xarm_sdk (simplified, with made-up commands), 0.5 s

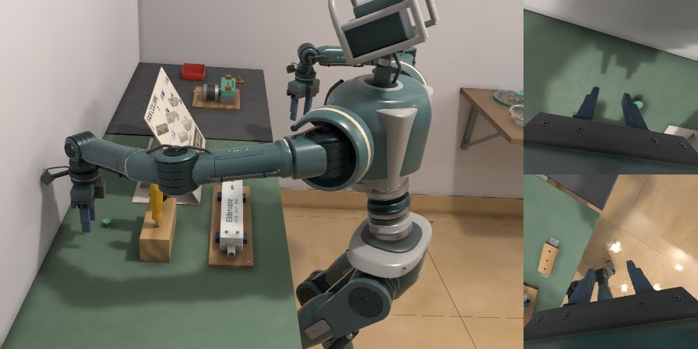R 392 -369 143, 1 1 -100, -26 -97 -1, 56. L 572 415 60, 0 0 -100, 57 -82 -1, 41. Base. Camera -328 1208 862, 41 -77 -49, -86 -51 8
right.set_servo_cartesian([392.1, -368.7, 143.5, -179.5, -0.5, -15.1])
right.set_gripper_position(431)
left.set_servo_cartesian([572.3, 415.2, 59.7, -179.7, 0.0, 34.6])
left.set_gripper_position(320)
base.move(0.0, 0.0, 0.0)

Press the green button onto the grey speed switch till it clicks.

right.set_servo_cartesian([392.1, -367.4, 143.8, -179.6, -0.5, -15.1])
left.set_servo_cartesian([572.2, 416.3, 59.2, -179.8, 0.0, 34.6])
base.move(1.9, -11.8, -1.8)
